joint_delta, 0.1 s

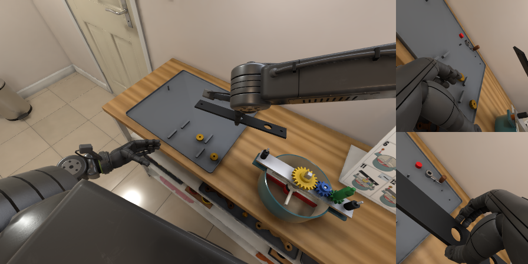R joints 115 8 -113 110 69 -72 108, 470 67 211, 0 -1 -100, 100 0 0, 35, tips 12 15 104, 19 61 105, 5 63 106, -8 35 47, -18 35 43. L joints -44 13 37 129 103 -58 30, 302 272 123, 29 -96 -3, -89 -28 36, 81, tips 13 10 103, 18 -89 104, 3 -90 105, -11 -90 102, -24 -88 86. Torso joints 777. Base. Camera 124 43 586, 53 23 -81, 41 -91 1

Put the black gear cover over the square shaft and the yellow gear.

R502504500506499500503485t503526493i499487497m499486495r500500500l500500500 L497497500504500500499500 B479460453
